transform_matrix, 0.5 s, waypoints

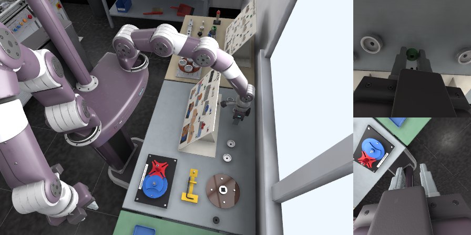R 230 -404 1125, 1 0 -100, -45 -89 0, 33. L 578 252 843, 1 0 -100, 6 -100 0, 24. Base. Camera 520 -375 1737, -23 50 -84, 93 38 -3
right matrix: 0.894 -0.449 0.008 0.230 -0.449 -0.894 -0.003 -0.404 0.008 -0.001 -1.000 1.125; gripper: 0.033
left matrix: 0.998 0.056 0.008 0.578 0.056 -0.998 -0.001 0.252 0.007 0.002 -1.000 0.843; gripper: 0.024
base: 0.000 0.000 0.000

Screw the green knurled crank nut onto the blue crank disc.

right matrix: 0.894 -0.449 0.008 0.230 -0.449 -0.894 -0.003 -0.403 0.009 -0.001 -1.000 1.125
left matrix: 0.972 0.233 0.002 0.574 0.233 -0.972 -0.001 0.197 0.001 0.002 -1.000 1.033; gripper: 0.000
